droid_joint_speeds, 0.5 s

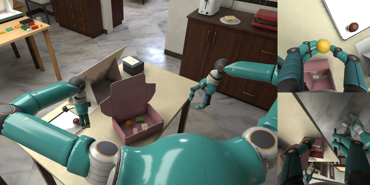R joints 115 81 -95 104 -61 61 13, 502 -202 162, 1 38 -93, -90 -40 -18, 44, tips 0 -31 145, 12 30 147, -12 30 147. L joints 96 94 -79 112 -83 77 54, 452 363 121, 1 1 -100, 97 23 1, 30, tips 0 24 145, 12 -25 147, -12 -22 146. Torso joints 416. Base. Camera -262 170 897, 76 -8 -64, -10 -100 1

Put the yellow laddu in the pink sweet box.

[0.02, 0.01, 0.01, 0.01, 0.00, 0.01, 0.01, 0.65, 0.000, 0.000, 0.000, 0.000, 0.000, 0.000, 0.000, 0.000, 0.000, 0.20, -0.29, -0.03, 0.36, -0.07, 0.04, 0.80, 0.88, 0.000, 0.005, 0.000, 0.000, -0.002, 0.000, 0.000, -0.002, 0.000, -0.005, 0.000, 0.000, 0.000]
